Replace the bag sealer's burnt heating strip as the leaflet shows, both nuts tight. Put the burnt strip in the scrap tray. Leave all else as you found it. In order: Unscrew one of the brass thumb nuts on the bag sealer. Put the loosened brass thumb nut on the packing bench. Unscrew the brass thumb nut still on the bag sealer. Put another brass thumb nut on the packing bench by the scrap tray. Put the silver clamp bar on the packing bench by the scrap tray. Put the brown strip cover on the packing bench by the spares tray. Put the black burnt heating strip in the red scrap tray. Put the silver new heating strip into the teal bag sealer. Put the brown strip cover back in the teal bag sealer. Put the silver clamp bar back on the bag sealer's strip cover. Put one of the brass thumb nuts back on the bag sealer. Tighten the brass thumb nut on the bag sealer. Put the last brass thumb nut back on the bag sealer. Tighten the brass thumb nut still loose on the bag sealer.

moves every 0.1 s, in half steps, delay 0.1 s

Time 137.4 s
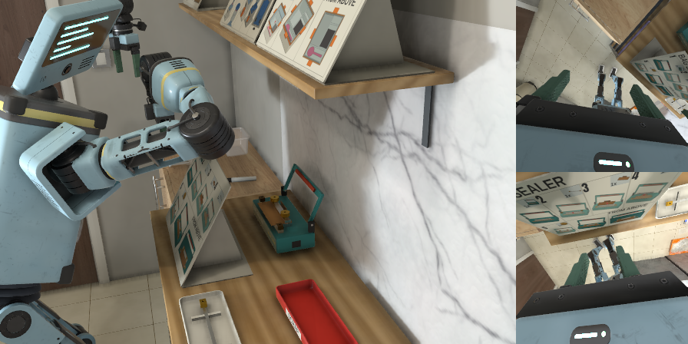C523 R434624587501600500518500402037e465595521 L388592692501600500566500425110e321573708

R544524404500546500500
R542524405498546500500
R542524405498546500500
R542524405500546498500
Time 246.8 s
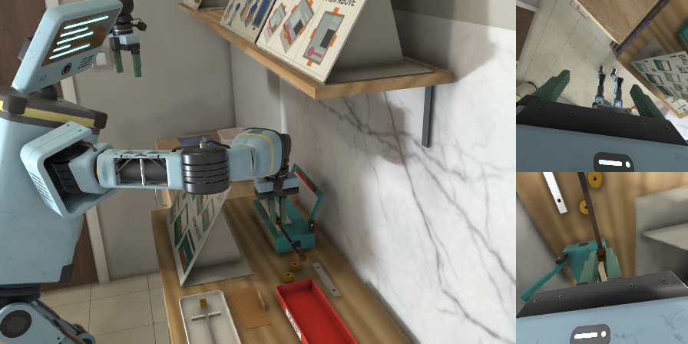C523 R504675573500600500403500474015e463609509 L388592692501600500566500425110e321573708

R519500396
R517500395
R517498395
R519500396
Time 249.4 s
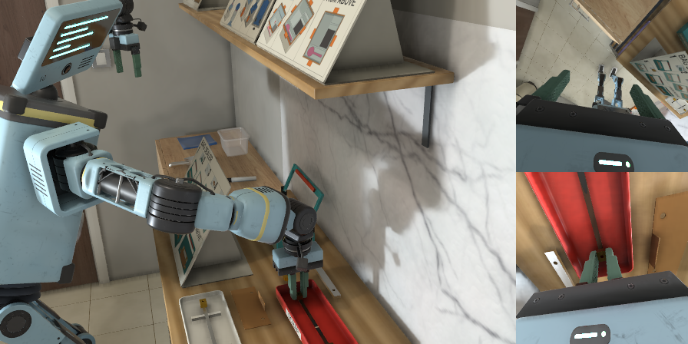C523 R513700526500600500404500473015e450618490 L388592692501600500566500425110e321573708

hold
hold
R500502500
R500506500
R500510500
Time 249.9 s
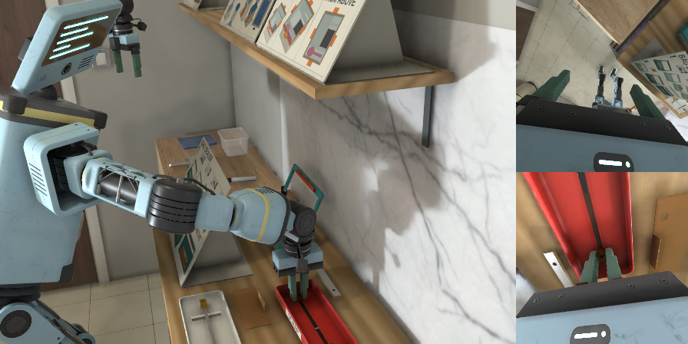C523 R513701526500600500404500473015e451618490 L388592692501600500566500425110e321573708

R500500500
hold
hold
hold
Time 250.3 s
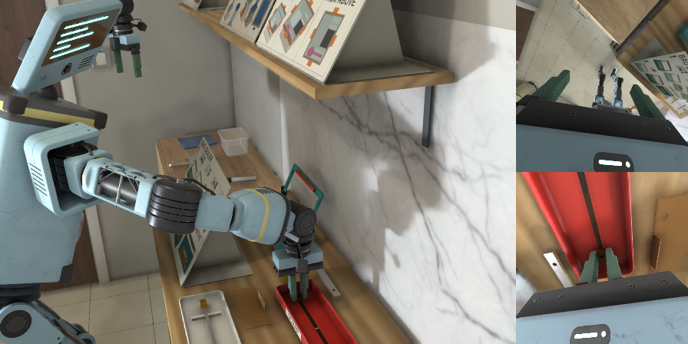C523 R513701526500600500404500473015e451618490 L388592692501600500566500425110e321573708

hold
hold
R500500500500500500513
hold
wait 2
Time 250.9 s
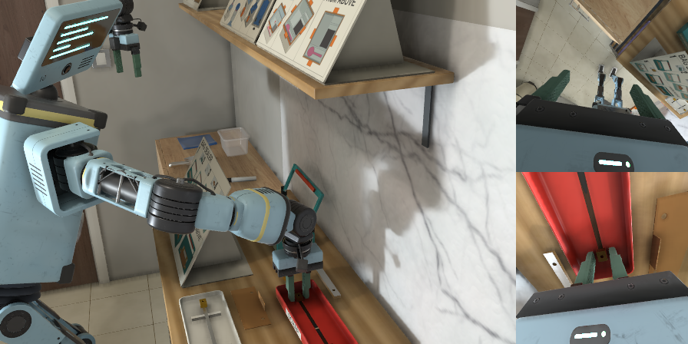C523 R513701526500600500404500473028e451618490 L388592692501600500566500425110e321573708

R500498500
R500484500
R500466500
R496448499
R486440495
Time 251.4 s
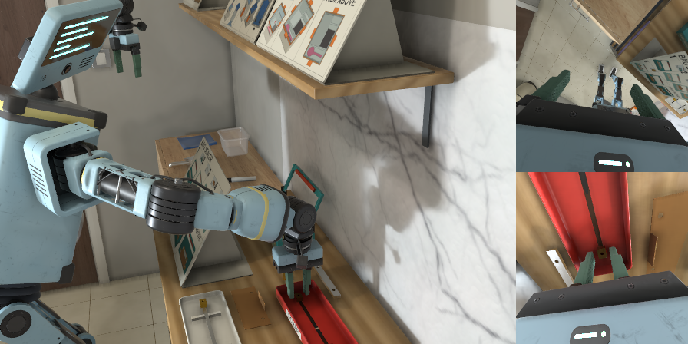C523 R512696526500600500404500473028e449617488 L388592692501600500566500425110e321573708

R455452487500500498500
R419474475501500496500
R401488469501502496500
R396496473501502496500e410516438
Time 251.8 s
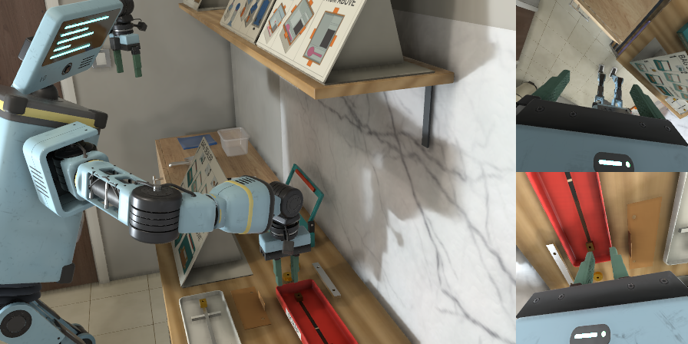C523 R500687522502600501404503473028e435618476 L388592692501600500566500425110e321573708

R394500482e408516447
R394502490501500498500e411508457
R395500502501500498500e417504465
R396500512501502498500e423502472
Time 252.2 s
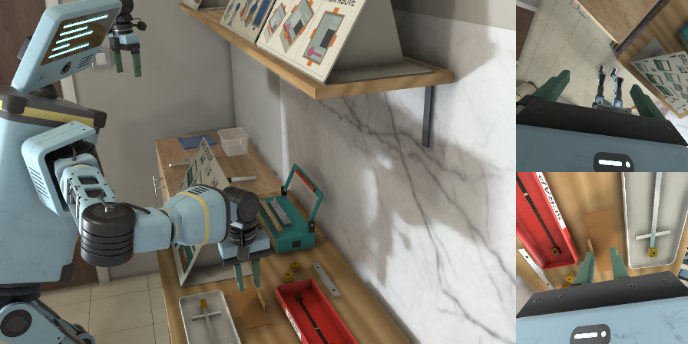C523 R477687518506600501404506474028e416620466 L388592692500600500566500425110e321573708

R404500518501502498500e435502481
R417502521501500498500e447500487
R442504517e465500492
R465506509
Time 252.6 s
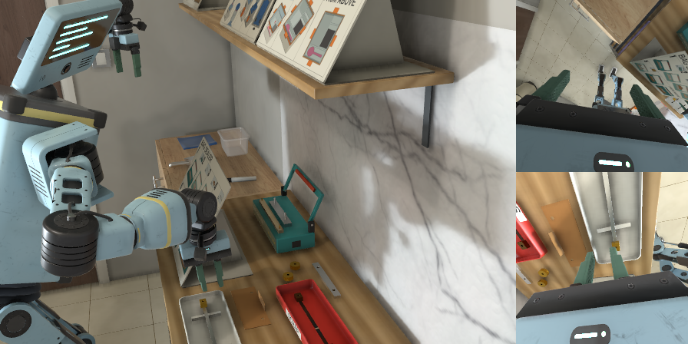C523 R458687522509600502404509474028e404620462 L388592692501600500566500425110e321573708

R484506504
hold
hold
hold
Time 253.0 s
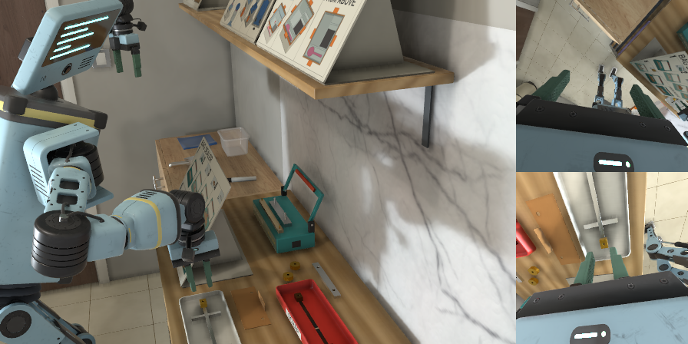C523 R455688523508600502404508474028e403620462 L388592692501600500566500425110e321573708

hold
R500512500500502500500
R498526499500504500500
R498534499
R500534500
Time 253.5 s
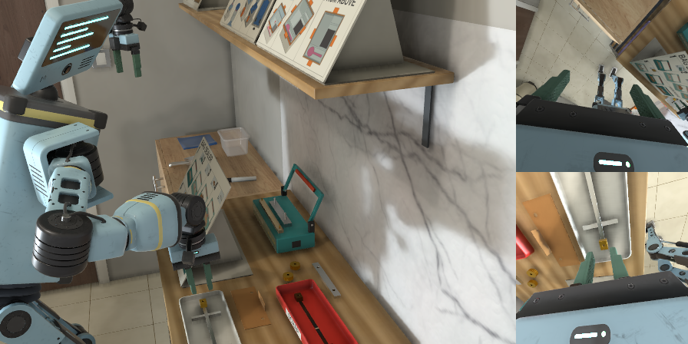C523 R455692523508600502403508476028e404620462 L388592692501600500566500425110e321573708

R500530500e506506500
R498524500e500510498
R498514500e500502498
hold
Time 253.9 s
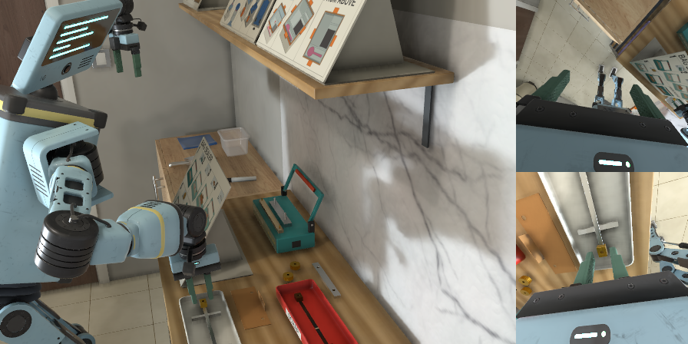C523 R454698523508600502403509476028e405621463 L388592692501600500566500425110e321573708

hold
hold
R500500500500500500472
hold
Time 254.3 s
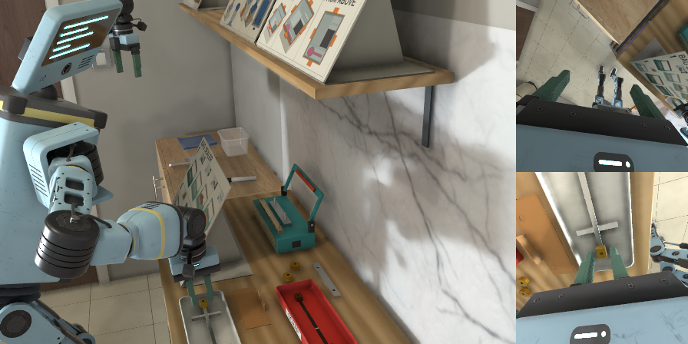C523 R454698523508600502403509476026e405621463 L388592692501600500566500425110e321573708

hold
hold
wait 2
R502500500e493510498
Re485532500
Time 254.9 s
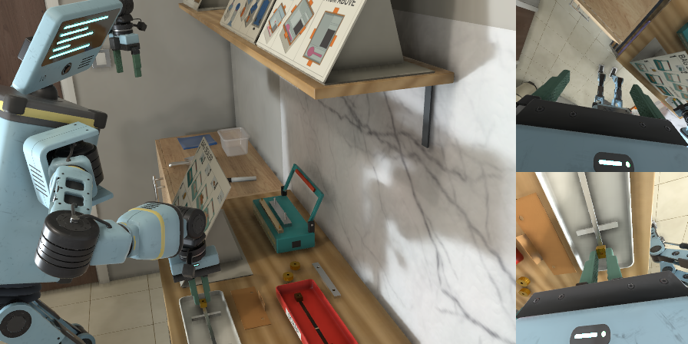C523 R455698523508600502403509476016e405622463 L388592692501600500566500425110e321573708

Re479544499
Re478544503
Re478548503
Re475560506
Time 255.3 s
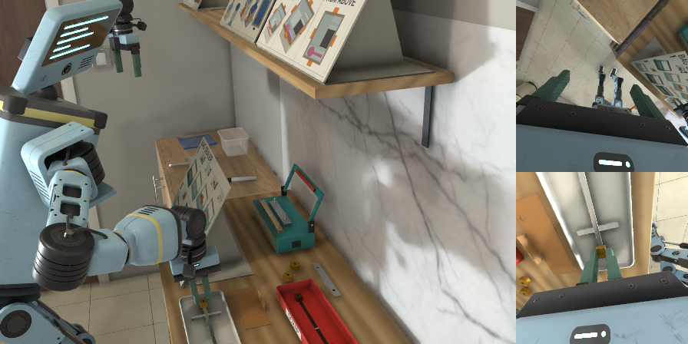C523 R455698522508600502403509476016e401631463 L388592692501600500566500425110e321573708

R500498500e478556510
R500500498500502500500e480548511
R502500500e488536509
Re499510502
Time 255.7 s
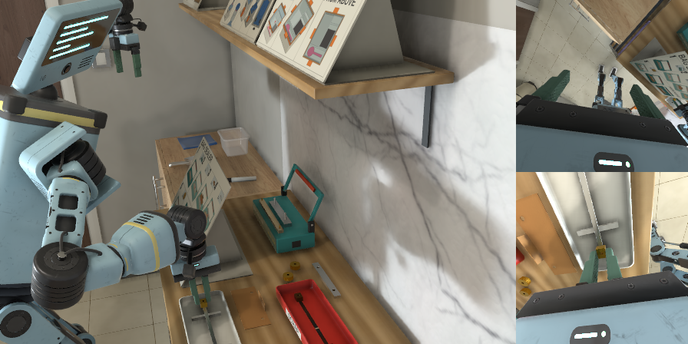C523 R455698523508600502403509477016e397641465 L388592692501600500566500425110e321573708

R500500500
hold
hold
R500482500e503486495
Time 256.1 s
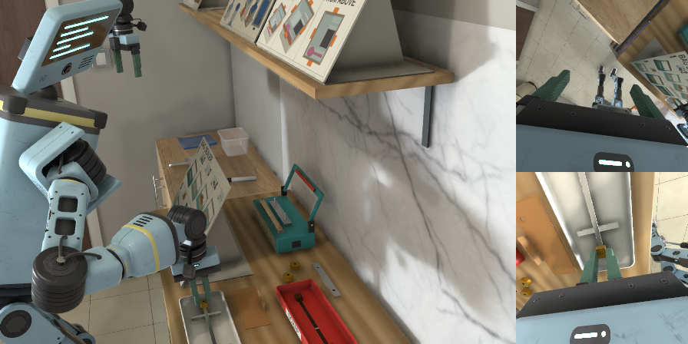C523 R455698523508600502403509477016e397641465 L388592692501600500566500425110e321573708

R502462500e508472492
R518444499
R541434498
R571446494
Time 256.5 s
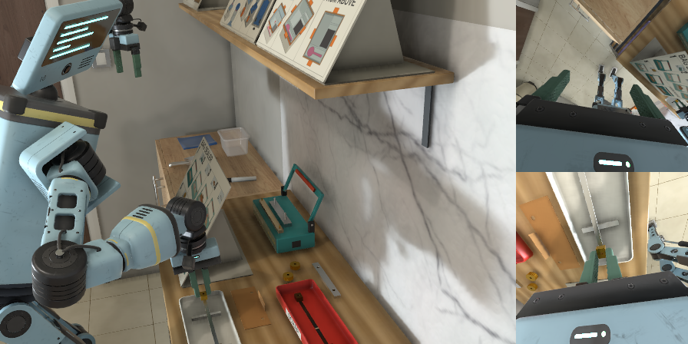C523 R459687522508600502403509477016e402636464 L388592692501600500566500425110e321573708

R596468494e578484515
R608478503499498502500e592478522
R609480516e601470532
R606480529e598462537
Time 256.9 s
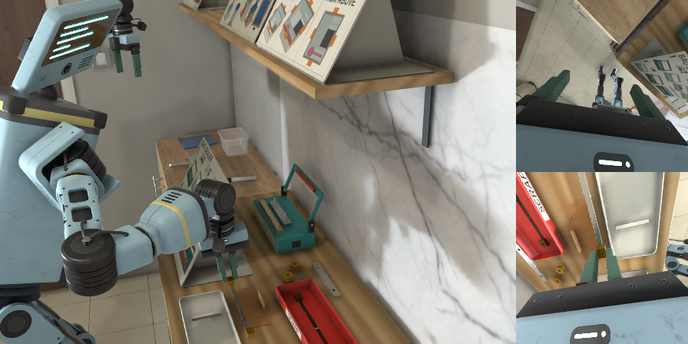C523 R481681523506600502403507476016e421630469 L388592692501600500566500425110e321573708

R603482538e596458546
R599484547500500500500e594448552
R593486557e592444563
R578488573498500500500
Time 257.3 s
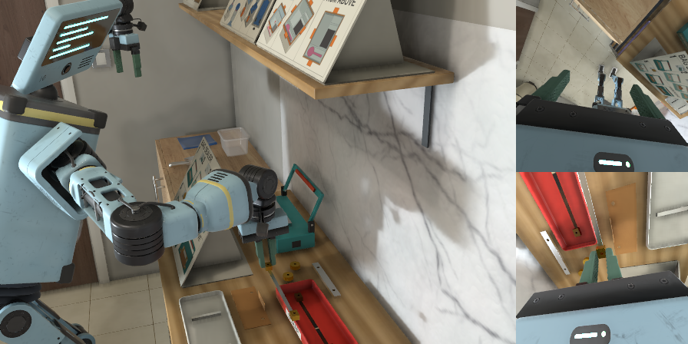C523 R500677532506600502403506476016e442619481 L388592692501600500566500425110e321573708

R560490588498500500500
R530492602
R503496609500500502500
R483498610e546468567
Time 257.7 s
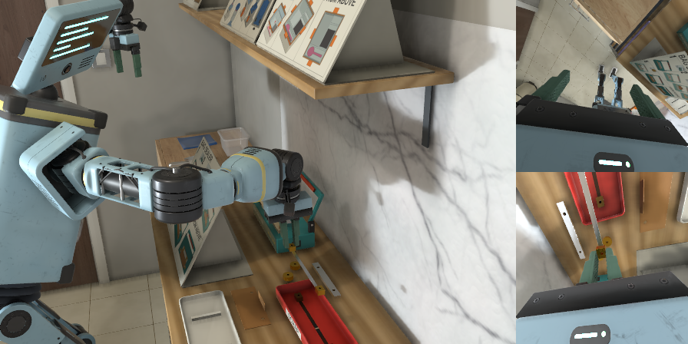C523 R510675552505600501403505476016e456610497 L388592692501600500566500425110e321573708

R474500610500500502500e538468567
R472500608e535472572
R469502607
R470500609500500502500
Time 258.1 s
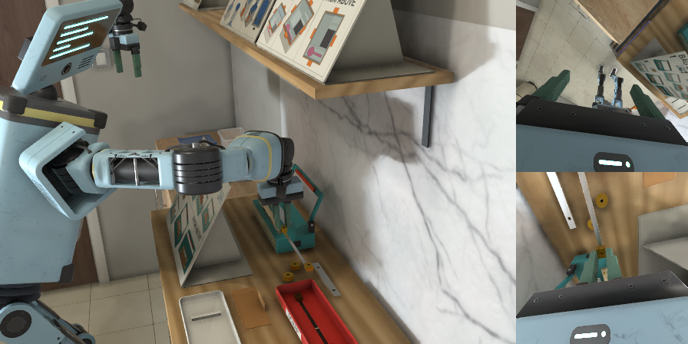C523 R504675578504600501403504476016e464604513 L388592692501600500566500425110e321573708

R472502608
R472500610500500502500
R472500608e518486595
R472500608500500502500e512488596
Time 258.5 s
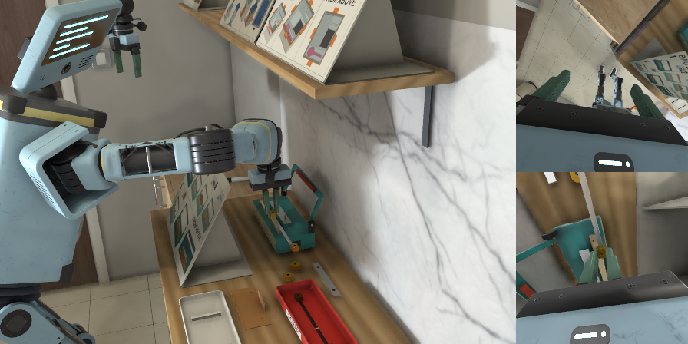C523 R498675599502600501403502476016e469602533 L388592692501600500566500425110e321573708

R471498606e507492599
R472500608
R472500608500500500500
R473510598499500502500
